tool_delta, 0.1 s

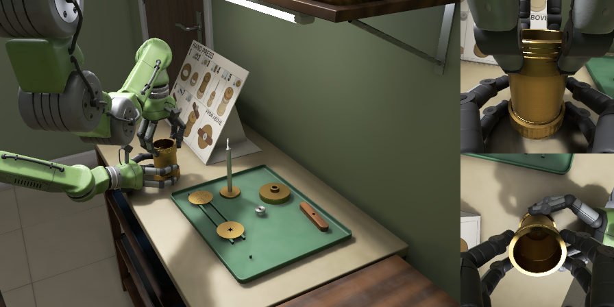R -204 583 1145, 0 100 0, -76 0 -65, 54, tips 19 -35 146, 18 36 146, -18 35 146, -18 -35 146. L -206 650 1142, 76 20 62, 63 -1 -78, 67, tips 18 42 147, 18 -41 147, -18 -44 147, -18 44 146. Base. Camera 683, -2 47 88, 100 3 0

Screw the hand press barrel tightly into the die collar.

R500499500500500555485t500523493i502464489m502464488r502535489 L500500500500500500498t500499500i500501500m500508500r500494500 B500500500
